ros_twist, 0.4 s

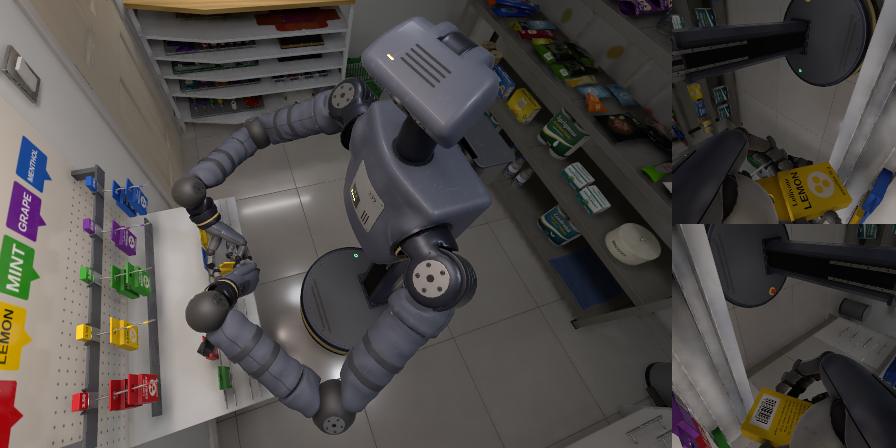R 464 -9 173, 31 77 -55, -87 -1 -50, 51, tips 16 12 124, 24 78 125, 6 77 126, -10 43 56, -22 42 51. L 449 5 202, 29 -77 -57, 87 -4 50, 47, tips 15 -14 124, 24 -76 125, 7 -76 125, -9 -40 62, -21 -40 56. Base. Camera 346 311 948, -23 -42 -88, -94 31 9

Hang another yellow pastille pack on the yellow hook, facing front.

right_twist: {linear: {x: -0.001, y: -0.025, z: 0.001}, angular: {x: 0.00, y: 0.00, z: 0.00}}
right_gripper: {position: 0.063}
right_thumb: {thumb_x: -0.002, thumb_y: -0.009, thumb_z: 0.000}
right_index: {index_x: 0.000, index_y: 0.015, index_z: 0.000}
right_middle: {middle_x: 0.000, middle_y: 0.018, middle_z: 0.000}
right_ring: {ring_x: 0.000, ring_y: -0.006, ring_z: 0.015}
right_little: {little_x: -0.001, little_y: -0.002, little_z: 0.008}
left_twist: {linear: {x: 0.003, y: 0.018, z: 0.014}, angular: {x: 0.00, y: 0.00, z: 0.02}}
left_gripper: {position: 0.033}
left_thumb: {thumb_x: 0.000, thumb_y: 0.000, thumb_z: 0.000}
left_index: {index_x: 0.000, index_y: 0.000, index_z: 0.000}
left_middle: {middle_x: 0.000, middle_y: 0.000, middle_z: 0.000}
left_ring: {ring_x: 0.000, ring_y: -0.002, ring_z: -0.008}
left_little: {little_x: -0.002, little_y: -0.003, little_z: -0.007}
cmd_vel: {linear: {x: 0.000, y: 0.000}, angular: {z: 0.000}}
